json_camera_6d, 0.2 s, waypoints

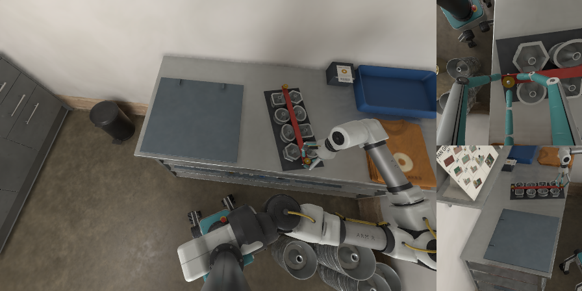R 421 70 877, 1 36 93, 51 -81 30, 42, tips 0 -28 199, 24 14 199, -24 13 199. Base. Camera 912, -1 -36 -93
{"arm": {"position": [0.421, 0.070, 0.877], "rotation": [-0.861, -0.474, 0.187, 0.509, -0.805, 0.304], "gripper": 0.042, "thumb": [0.000, -0.028, 0.199], "index": [0.024, 0.014, 0.199], "middle": [-0.024, 0.013, 0.199]}, "base": [0.000, 0.000, 0.000]}

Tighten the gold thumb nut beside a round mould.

{"arm": {"position": [0.421, 0.072, 0.880], "rotation": [-0.861, -0.474, 0.187, 0.509, -0.805, 0.305], "gripper": 0.043, "thumb": [0.000, -0.027, 0.199], "index": [0.024, 0.014, 0.199], "middle": [-0.024, 0.014, 0.199]}, "base": [0.000, 0.000, 0.000]}
